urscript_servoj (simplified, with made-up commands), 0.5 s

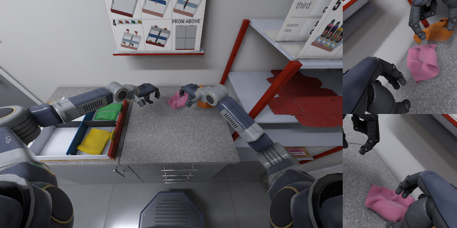R joints 37 49 -68 88 39 -52 9, 609 -78 127, 26 15 -96, 83 48 29, 53, tips 15 13 125, 24 80 125, 6 81 125, -10 40 66, -22 39 60. L joints 43 80 -102 81 82 -23 -2, 615 98 121, 22 -20 -95, -72 63 -30, 26, tips 15 -26 124, 24 -67 125, 6 -68 125, -10 -40 66, -21 -39 59. Torso joints 650. Base. Head 0 52. Camera 110 0 634, 61 0 -79, 0 -100 0
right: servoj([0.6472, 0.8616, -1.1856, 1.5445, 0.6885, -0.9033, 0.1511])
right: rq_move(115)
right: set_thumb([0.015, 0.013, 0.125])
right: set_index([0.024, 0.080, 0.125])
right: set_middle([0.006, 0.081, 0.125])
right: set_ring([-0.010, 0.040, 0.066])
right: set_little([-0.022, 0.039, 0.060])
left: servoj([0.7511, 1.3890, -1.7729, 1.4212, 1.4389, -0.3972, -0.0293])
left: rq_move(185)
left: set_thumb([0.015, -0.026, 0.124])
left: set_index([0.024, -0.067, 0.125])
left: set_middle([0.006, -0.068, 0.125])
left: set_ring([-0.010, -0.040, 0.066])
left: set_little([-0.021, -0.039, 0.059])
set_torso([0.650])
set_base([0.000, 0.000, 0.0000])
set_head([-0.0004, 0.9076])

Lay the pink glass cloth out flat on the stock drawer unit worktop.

right: servoj([0.6389, 0.8459, -1.1776, 1.5468, 0.6278, -0.8967, 0.1959])
right: rq_move(176)
right: set_thumb([0.015, 0.024, 0.125])
right: set_index([0.024, 0.069, 0.125])
right: set_middle([0.006, 0.068, 0.125])
right: set_ring([-0.010, 0.041, 0.066])
right: set_little([-0.021, 0.039, 0.060])
left: servoj([0.7403, 1.3644, -1.7633, 1.3949, 1.4782, -0.3847, -0.0971])
left: rq_move(179)
left: set_thumb([0.015, -0.025, 0.125])
left: set_index([0.024, -0.068, 0.125])
left: set_middle([0.007, -0.068, 0.125])
left: set_little([-0.021, -0.039, 0.060])
set_base([0.000, 0.000, 0.0001])
